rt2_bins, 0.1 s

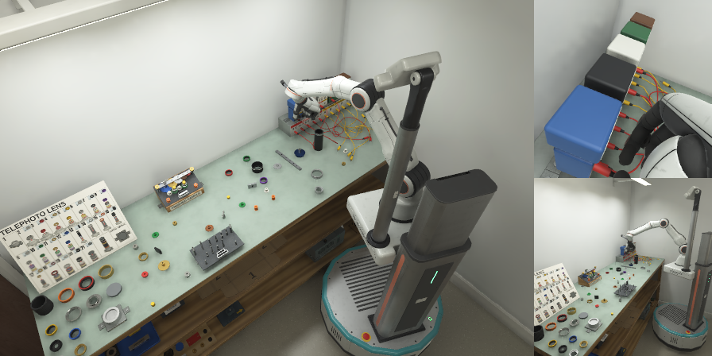R 745 224 953, 21 22 -95, 34 -93 -14, 1, tips 23 51 154, 26 82 157, 9 63 91, -14 61 80, -31 59 73. Base. Camera -741 688 2110, 69 -11 -72, -23 -97 -7

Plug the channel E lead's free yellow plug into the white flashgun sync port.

0 117 121 133 127 141 146 244 128 126 128 127 130 128 128 128 129 128 128 132 129 127 131 128 128 128
